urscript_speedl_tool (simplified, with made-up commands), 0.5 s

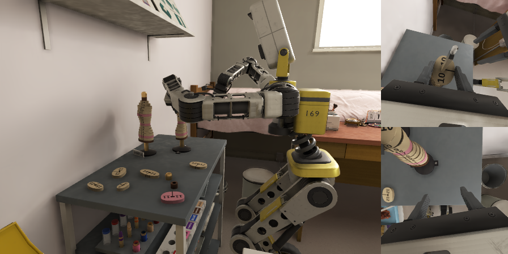R 103 230 1222, -34 94 4, 11 0 99, 75. L -42 188 1156, 20 70 68, 96 0 -28, 50. Base. Camera 391, 0 23 97, 100 0 0

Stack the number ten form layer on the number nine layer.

right: speedl(in_tool([0.000, 0.000, 0.000, 0.00, 0.00, 0.00]), a=5)
right: rq_move(80)
left: speedl(in_tool([-0.006, 0.000, 0.007, 0.00, -0.01, 0.00]), a=5)
left: rq_move(144)
set_base([0.000, 0.000, 0.000])
